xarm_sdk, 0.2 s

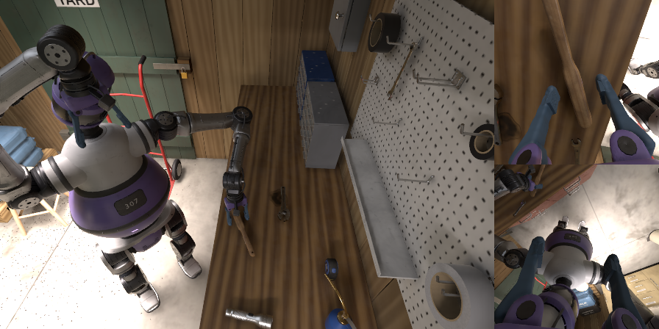R 308 8 640, 0 0 -100, 0 -100 0, 100. L 425 325 64, 20 -7 -98, -35 -94 0, 63. Camera 945 -69 1061, -53 46 -71, 66 75 -1
right.set_servo_cartesian([308.2, 7.8, 639.8, -179.7, -0.1, -0.1])
right.set_gripper_position(850)
left.set_servo_cartesian([425.1, 324.5, 64.2, -179.9, -12.0, -20.6])
left.set_gripper_position(535)

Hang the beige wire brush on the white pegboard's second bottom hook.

right.set_servo_cartesian([308.1, 7.7, 639.8, -179.7, -0.1, -0.1])
left.set_servo_cartesian([423.1, 332.8, 64.2, -179.9, -12.0, -20.1])
